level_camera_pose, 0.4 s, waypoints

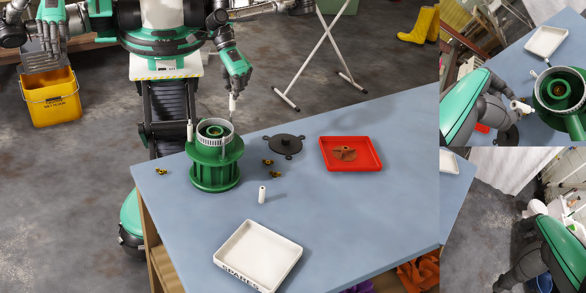R -437 542 1164, -1 100 -1, 14 -1 -99, 96, tips 15 -12 123, 21 106 124, 4 106 125, -13 107 122, -28 104 102. L 44 688 1143, 1 100 0, -57 1 82, 5, tips 15 -32 124, 16 -58 125, 7 -45 63, -10 -43 56, -22 -42 51. Base. Camera 1782, 0 61 79, 100 -1 0
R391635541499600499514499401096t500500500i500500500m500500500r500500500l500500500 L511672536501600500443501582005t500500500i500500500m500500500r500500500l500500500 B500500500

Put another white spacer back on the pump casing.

L510672536501600500443501582000t501486496i502514495
